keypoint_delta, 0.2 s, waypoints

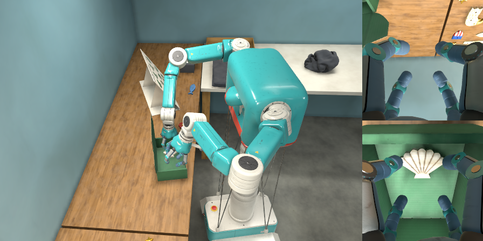R -106 1201 1138, -1 100 0, 77 1 -64, 66, tips 0 -40 123, 40 0 124, 0 40 124, -39 0 124. L -68 936 799, -42 91 -5, 61 25 -75, 46, tips 0 29 123, 30 0 123, 0 -30 123, -30 0 123. Base. Camera 2102, -3 67 74, 100 4 0

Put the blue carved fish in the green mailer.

R511466516482501516518501486t500488501i512500500m500511500r488500500 L500500500503501497498498504t500499500i500500500m500499499r500500500 B499500500
